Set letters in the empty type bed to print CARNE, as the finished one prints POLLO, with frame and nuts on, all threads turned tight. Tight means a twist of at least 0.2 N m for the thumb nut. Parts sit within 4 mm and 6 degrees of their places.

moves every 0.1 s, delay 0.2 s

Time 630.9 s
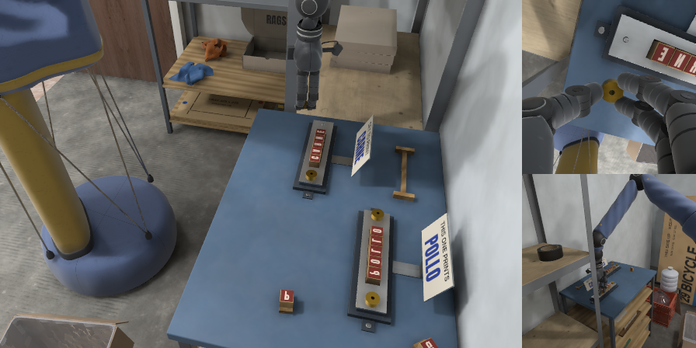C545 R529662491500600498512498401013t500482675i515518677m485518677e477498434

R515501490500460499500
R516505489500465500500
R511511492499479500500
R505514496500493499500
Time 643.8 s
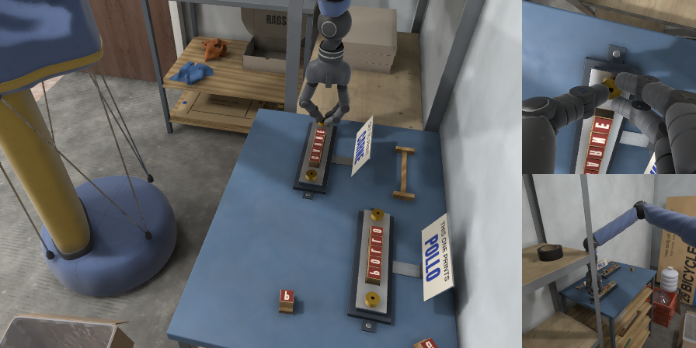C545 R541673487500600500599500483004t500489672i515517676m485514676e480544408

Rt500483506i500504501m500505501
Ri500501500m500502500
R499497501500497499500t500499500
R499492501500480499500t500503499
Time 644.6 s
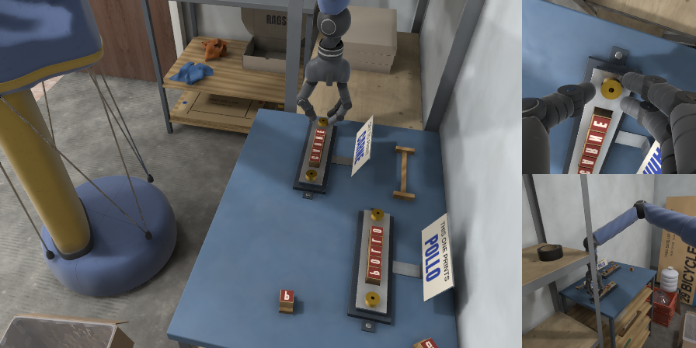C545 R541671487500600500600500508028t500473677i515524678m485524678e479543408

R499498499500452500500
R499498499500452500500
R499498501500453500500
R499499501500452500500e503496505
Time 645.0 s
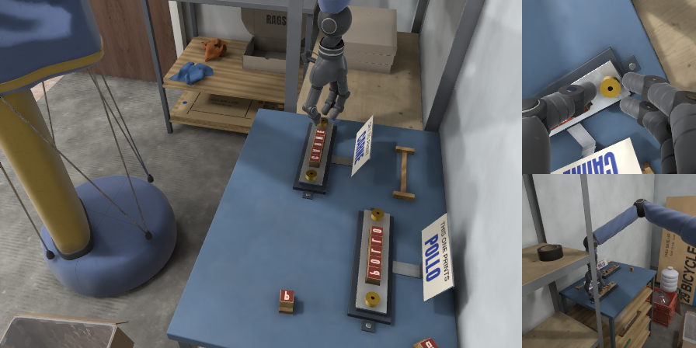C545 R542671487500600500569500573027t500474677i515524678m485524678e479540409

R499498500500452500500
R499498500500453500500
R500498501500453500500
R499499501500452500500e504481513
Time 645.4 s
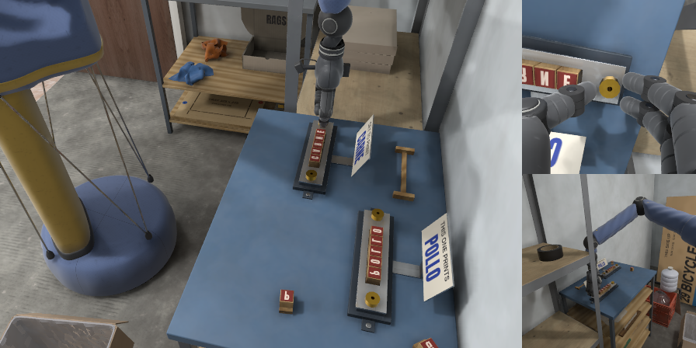C545 R542671487500600500502500600027t500474677i515524678m485524678e479537410

R499498501501452500500
R499497500500452500500
R499498500500452499500
R499499501501453500500
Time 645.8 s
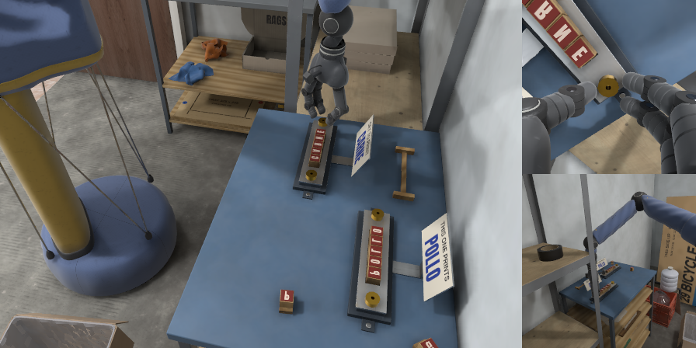C545 R542670487500600500435500576027t500474677i515524678m485524678e480529415

R499498501501453500500
R499498501500452499500
R499498501500452499500
R499498501500453500500
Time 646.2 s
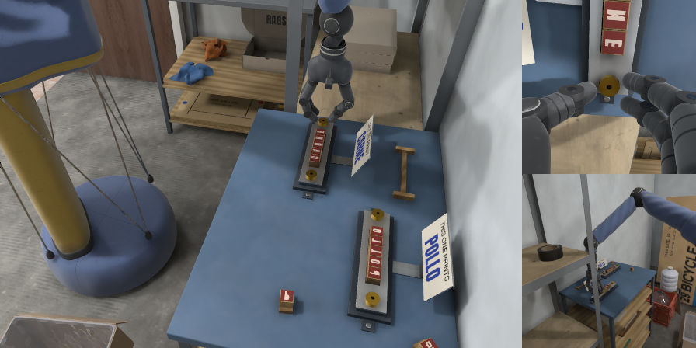C545 R542671487500600501401500512027t500474677i515524678m485524678e481523419

R498498500500453500500
R498498501500453500500
R498498501500453500500
R498498501501456500500e502494508
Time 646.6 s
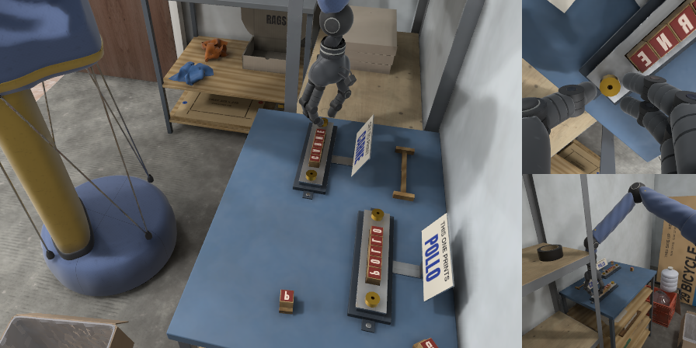C545 R542671487500600500418500443027t500474677i515524678m485524678e482516424

R498498501501458500500e501500501
R498499500500457500500
R498498500500454500500
R498499501501451500500t500501500
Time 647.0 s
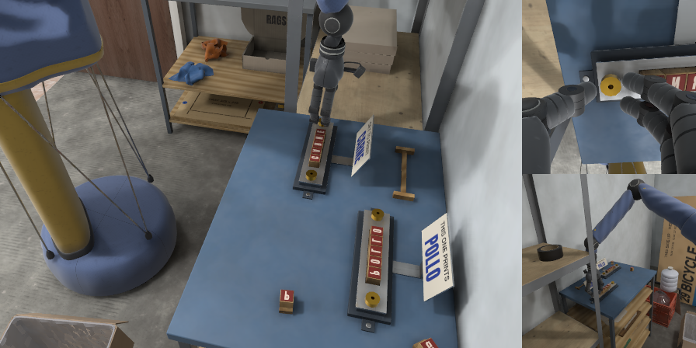C545 R542670487500600500472500404027t500474677i515524678m485524678e482512428

R498504501501450499500t500506498i500495499m500496499
R497508500500451499500t500504500i500496500m500496500
R498506500500456500500t500505500i500495500m500496500
R499502500500464500500t500503501i500501501m500497501
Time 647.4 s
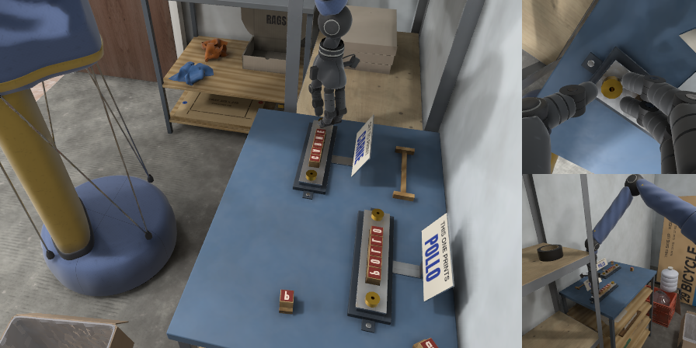C545 R542672488500600500545500411023t500477676i515522678m485523678e484506436

R498500500500486500500i500501500m500496500
R498498500500512500500t500510496i500492497m500493497
R499498500500532500500t500520490i500482493m500484493
R500499501500544500500t500524488i500480492m500482492e500520478
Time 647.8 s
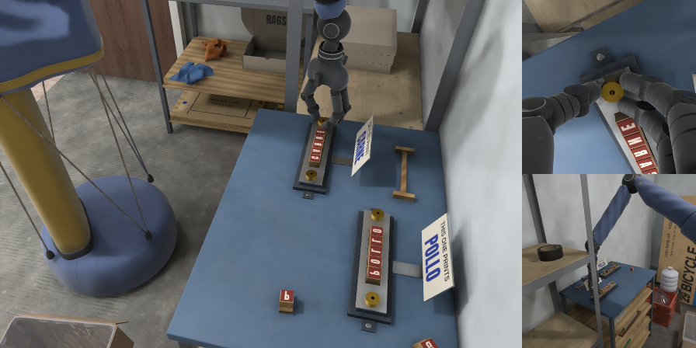C545 R541674488500600500574500432018t500480677i515522678m485520678e485502442

R500499501500550499500t500524488i500480492m500483493
R500498500499550499500t500525487i500479491m500483493
R500498500499550500500t500526487i500478491m500482493
R500498500500550500500
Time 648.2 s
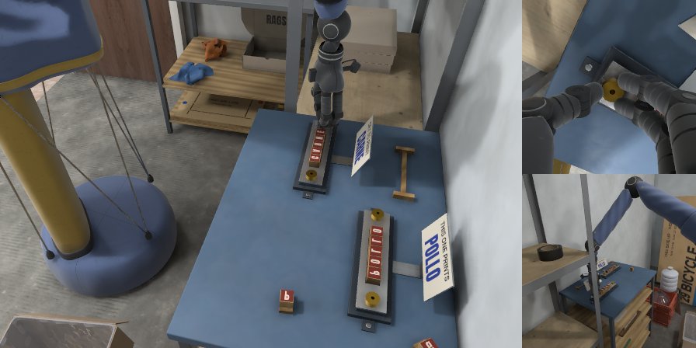C545 R542674488500600500515500401013t500482675i515519677m485517676e484509434

R500498499500549500500
R499498499500548500500
R499498499499548500500
R499498499499547500500
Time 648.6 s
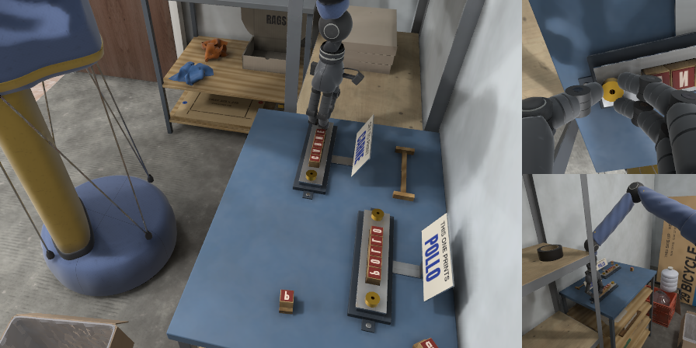C545 R542674488500600501443500418013t500482675i515519677m485517676e483516427

R498499499499548500500e500520488
R498498499500548500500t500525488i500480492m500484494
R498498499500548500500
R497498499500548501500
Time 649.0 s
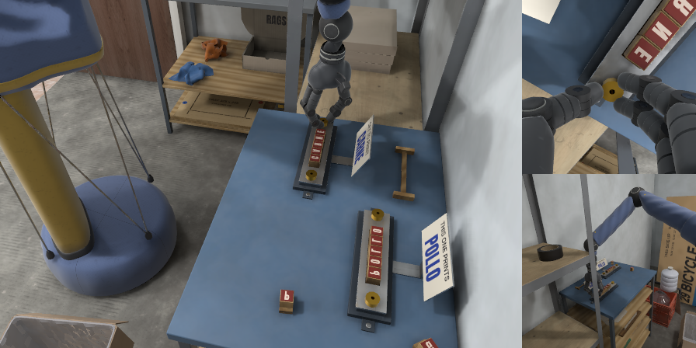C545 R543674487500600500403500477013t500482675i515519677m485516676e483523421

R497499499499548501500t500524488
R496499500499548500500
R496498500500548500500t500523489i500481493m500485494
R496498500500548500500e499516491
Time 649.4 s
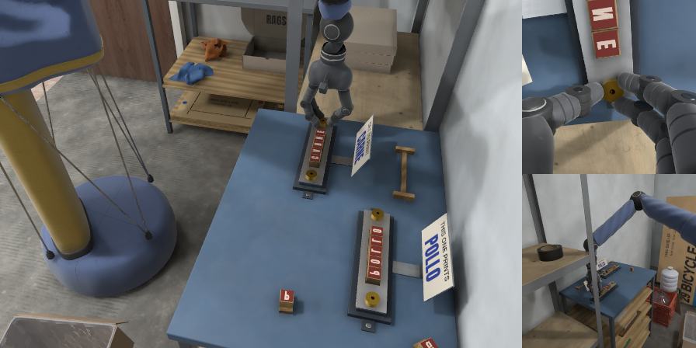C545 R543674487500600500413500549013t500482675i515519677m485517677e482528417

R496499500500548501500e501516494
R496499501500548501500e501513495
R495498501500548500500e500512496
R496499502500547500500t500522489i500482492m500486494e500511496
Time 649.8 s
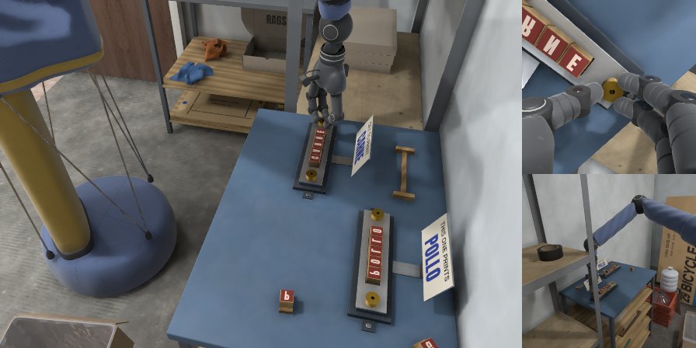C545 R543674486500600500469500595013t500482675i515519678m485516677e481534413

R496499502500547500500e501511497
R496498503500547500500t500521490i500482493e502510499
R496498503500546500500t500522489e501509498
R497498503500545500500t500523489e501509498
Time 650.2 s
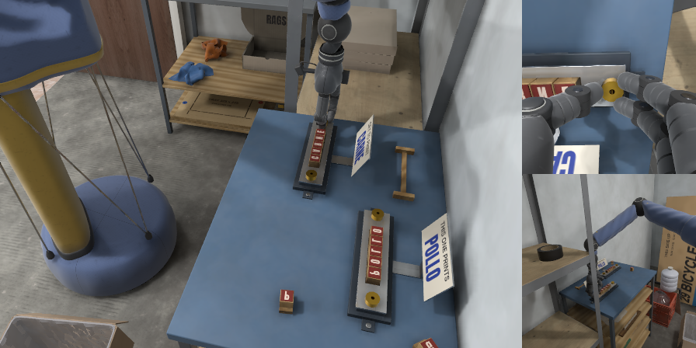C545 R542674486501600500540500591013t500482675i515519677m485517677e480538411

R497498503500546500500
R497498503500546500500
R498499503500546500500t500517493i500486495m500489496
R498498503500546500500t500506498i500495499m500496499e500509497
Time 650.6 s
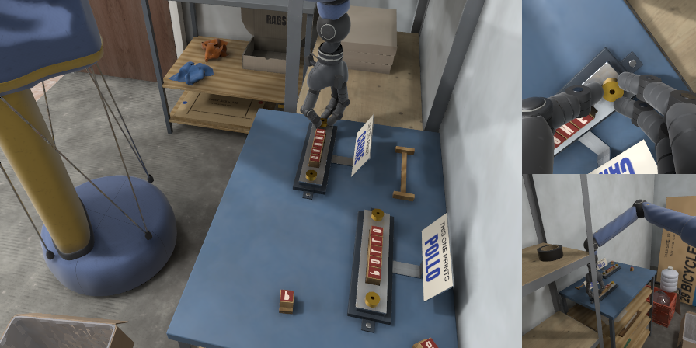C545 R541674486500600499590500543013t500482675i515519678m485517677e480541409

R499498503500546500500t500499500i500501500m500501500
R499499503500536500500t500498500i500502500m500502500
R499499502500517499500t500497500i500503500m500503500
Ri500503500
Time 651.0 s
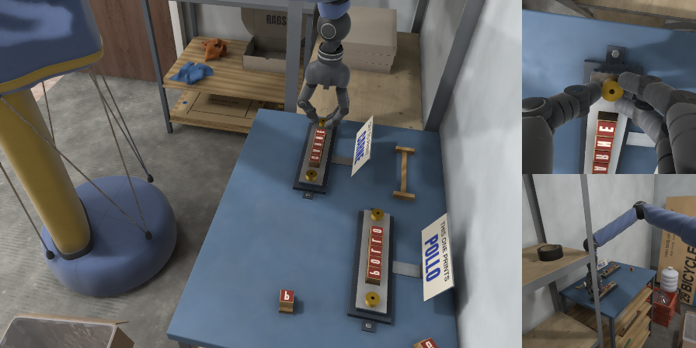C545 R541674487499600499597500476016t500480676i515520678m485518677e480544409

hold
Rt500499499m500501499
R499495501500489500500
R499489500500470500500
R499487500500457500500e498496499
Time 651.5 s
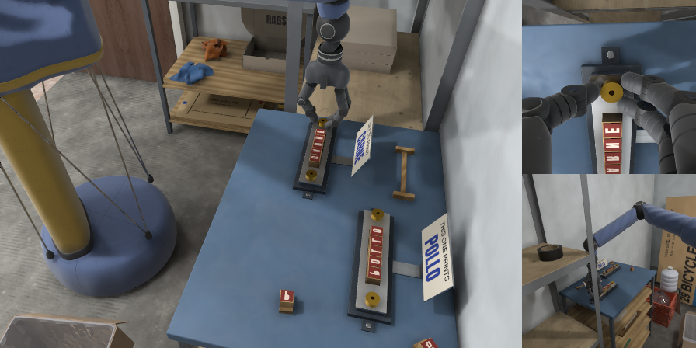C545 R541674487500600500595500468022t500478676i515523678m485521677e480544409

R499492500500453500500t500499501m500501501
R499497500500452501500t500498501i500501500m500502501
R499498500500452500500
R499498500500453500500m500502501e501497502
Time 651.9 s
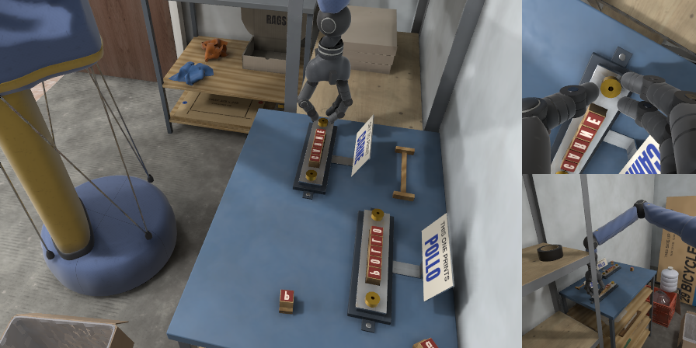C545 R541671487500600500597500525023t500477675i515523678m485521676e479542408

R499499499500452500500
R500499500501452500500
R499498501500452500500t500499501
R499497500500452500500
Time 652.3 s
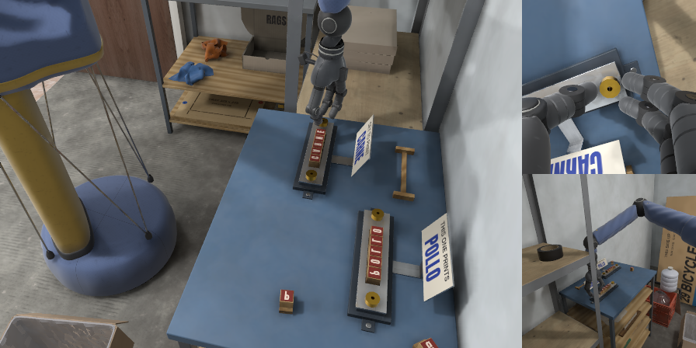C545 R542671487500600500554500584026t500475676i515524678m485523678e479539410

R499498501500453500500
R500498501500452500500e504481513
R500498501500452500500
R499497501501452500500
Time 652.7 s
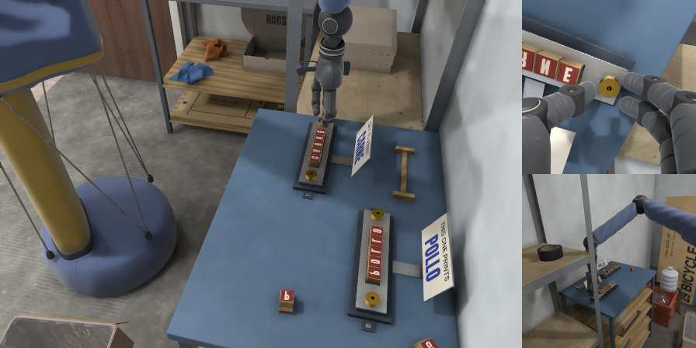C545 R542671487500600500484500599027t500474677i515524678m485524678e480534412

R499498500501453500500
R499499500500452499500
R499498501500452499500
R499498501500452500500
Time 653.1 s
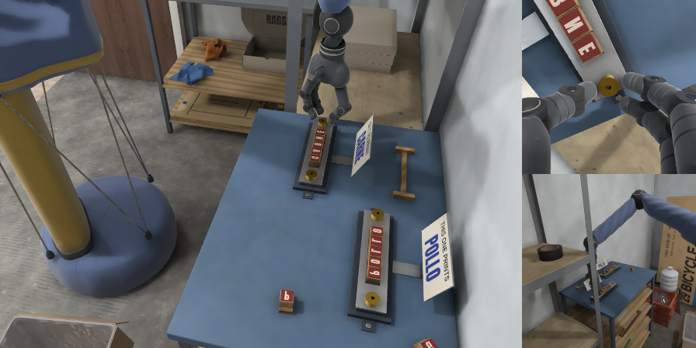C545 R542671487499600500422499562027t500474677i515524678m485524678e481526417

R499498501500452500500
R499498501501453500500
R498498501501453500500
R498498500500453499500
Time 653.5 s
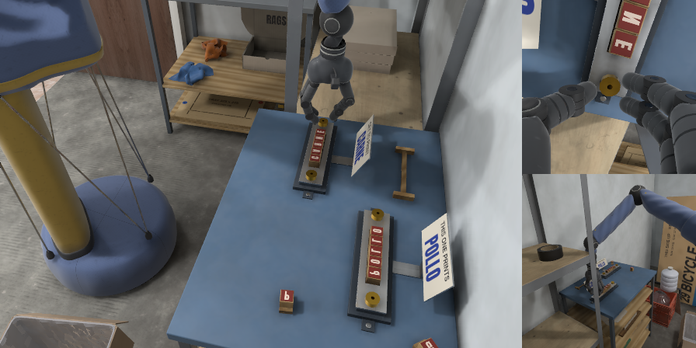C545 R542671487500600500400500493027t500474677i515524678m485524678e482519422

R498498501500452499500e503490512
R498498501500454500500e502497505
R498498500500457500500
R498498500500458500500
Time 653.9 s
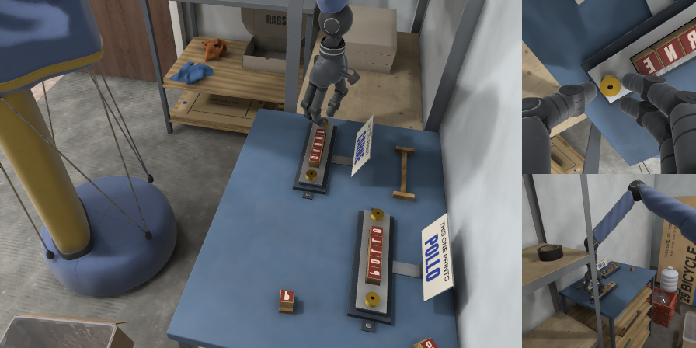C545 R542671487500600500430500428027t500474677i515524678m485524678e482513427

R498498501500456500500
R498498501501452500500t500502500i500499500m500499500
R498501501501451500500t500503499i500498500m500498500
R498507501500451500500t500508497i500494498m500495498
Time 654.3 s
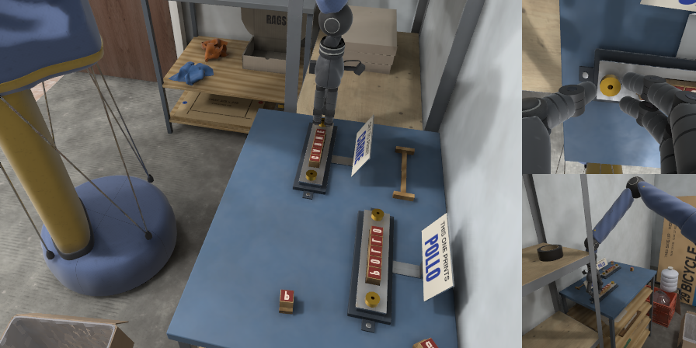C545 R542671487500600499491499400027t500474677i515524678m485524678e483508433

R497509500500454500500t500505500i500495500m500495500e509498518
R498505500501458500500i500496500
R498501500501473500500t500497501i500502501m500501501
R498499500500499499500t500509496i500493497m500495498
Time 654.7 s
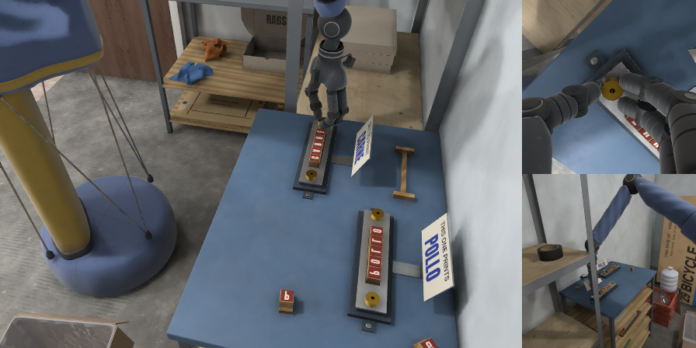C545 R541673488500600499560500420017t500480675i515520677m485520677e485503441

R499499501500523499500t500521490i500484493m500486494
R500499501500539500500t500522490i500482493m500483493
R500498501500548500500
R500498501500550500500t500522489i500481492m500483493
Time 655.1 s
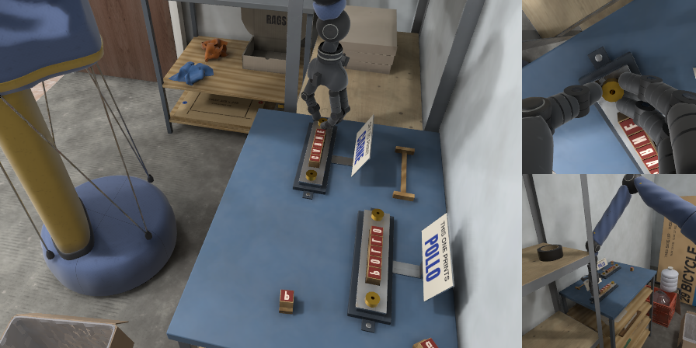C545 R541674488500600500566500425015t500482675i515520677m485519677e485503441

R500498500499550500500t500527486i500478490m500480491
R500498500499550500500
R500498500500550500500i500477490m500480491
R499498499500550500500
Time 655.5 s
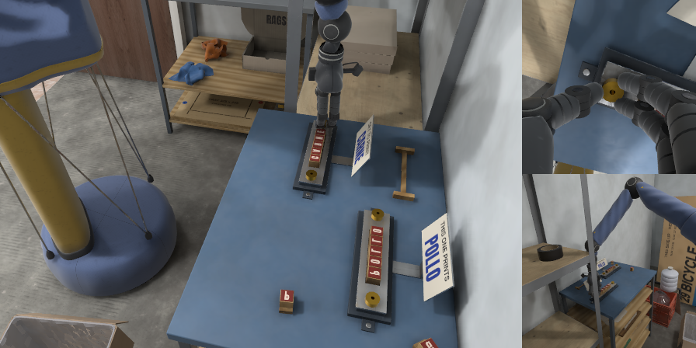C545 R542674488500600500497500400013t500482675i515519677m485517677e484510433

R499498499499549500500
R499498499499548500500
R498498499499548500500e500519487
R498498499499548500500
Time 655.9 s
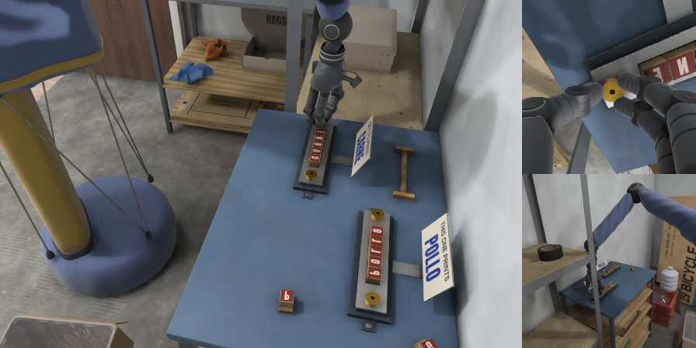C545 R543674488500600500428500430013t500482675i515519677m485517676e483517426

R498498499500548500500
R497498499500547501500
R497498499500548501500
R497498500499548500500
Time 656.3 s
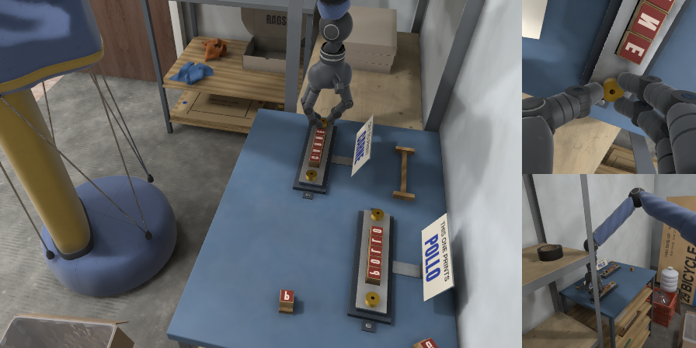C545 R543674487501600500400501497012t500482675i515518677m485516676e482524420

R496498500499548500500e500516492
R496498500500548501500
R496498501500548501500
R496498501500547500500
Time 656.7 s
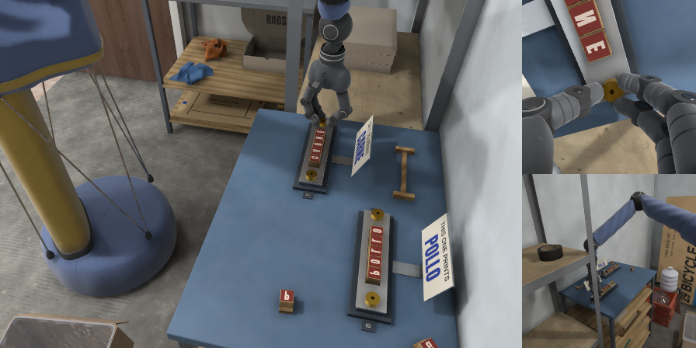C545 R543674487501600500424501565012t500482675i515518677m485516676e481530415

R496498502500548500500
R496498502500547500500e501513496
R496498502500547500500e500513495
R496498502501546500500e500512496
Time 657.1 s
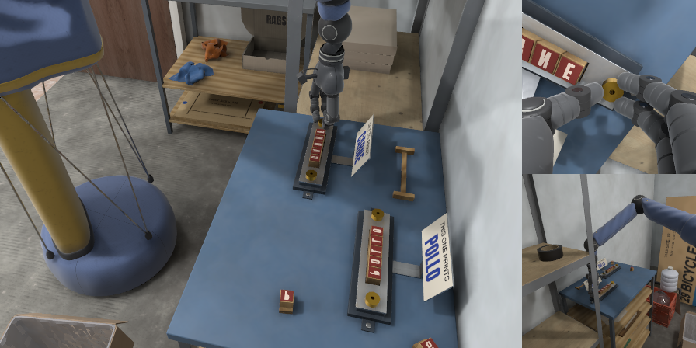C545 R542674486501600500488500599012t500482675i515518677m485516676e481534413

R496497503501546500500e500509497
R497497503500546500500e501508498
R497498503500545500500
R497498503501546500500
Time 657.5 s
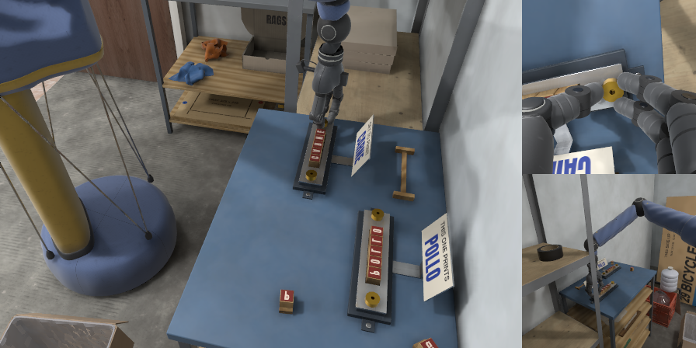C545 R542674486501600500557500582012t500482675i515518677m485517676e480539410

R498497503501546500500t500526487i500478491m500481492e500510497
R498497503500546500500t500513495i500489496m500491497
R499498503500546500500t500499500i500501500m500499500
R499501501500542500500t500495501i500505501m500500499
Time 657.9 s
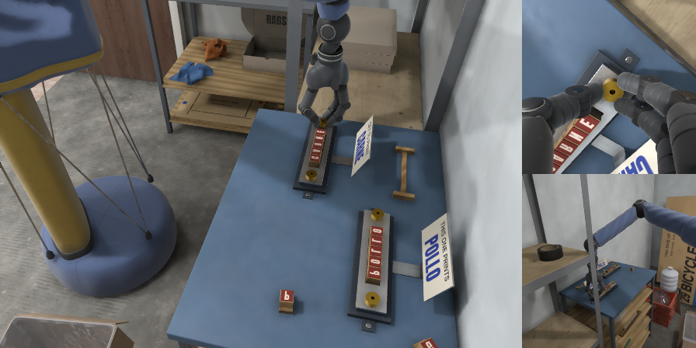C545 R541674487500600500597500526012t500483675i515518677m485517677e480542409

R498502500500525500500t500489503i500508501m500502499e501508499
hold
Rm500502500
Rt500489504
